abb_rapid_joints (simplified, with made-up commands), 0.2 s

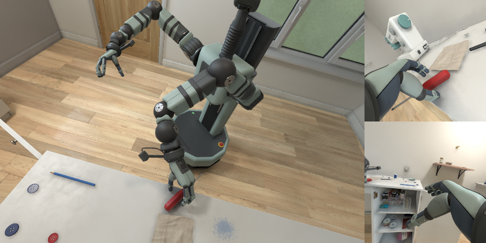R joints 144 60 27 105 -13 -19 -30, 550 -181 852, 11 79 -60, 88 20 43, 81, tips 13 -10 103, 18 89 104, 3 90 105, -11 90 102. L joints 132 -6 4 79 69 -25 63, 574 379 793, 27 37 -89, 17 -93 -33, 50, tips 12 -5 105, 20 -67 105, 5 -67 105, -8 -34 55. Torso joints 431. Camera 716 445 1333, -46 -43 -78, -80 57 17
T_ROB_R: MoveAbsJ [143.8,59.6,26.5,105.1,-12.7,-18.9,-29.5], v10, fine, tool0;
T_ROB_R: g_MoveTo 80.6;
T_ROB_R: Set_thumb [12.5,-10.3,103.3];
T_ROB_R: Set_index [17.8,89.0,104.3];
T_ROB_R: Set_middle [3.3,89.6,105.3];
T_ROB_R: Set_ring [-10.6,89.9,102.2];
T_ROB_L: MoveAbsJ [132.3,-5.9,3.8,79.0,69.1,-24.7,63.0], v10, fine, tool0;
T_ROB_L: g_MoveTo 49.9;
T_ROB_L: Set_thumb [11.9,-4.8,104.5];
T_ROB_L: Set_index [20.1,-67.2,105.4];
T_ROB_L: Set_middle [5.1,-67.4,105.4];
T_ROB_L: Set_ring [-8.3,-34.1,55.2];
Set_torso [431.5];

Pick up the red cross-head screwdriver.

T_ROB_R: MoveAbsJ [143.9,59.6,26.5,105.2,-12.7,-18.9,-29.5], v10, fine, tool0;
T_ROB_L: MoveAbsJ [134.8,-5.8,3.6,79.8,68.4,-24.7,60.9], v100, fine, tool0;
T_ROB_L: g_MoveTo 46.4;
T_ROB_L: Set_thumb [12.4,-9.4,104.5];
T_ROB_L: Set_index [20.1,-67.4,105.4];
T_ROB_L: Set_middle [5.3,-67.5,105.3];
T_ROB_L: Set_ring [-8.3,-34.0,54.7];
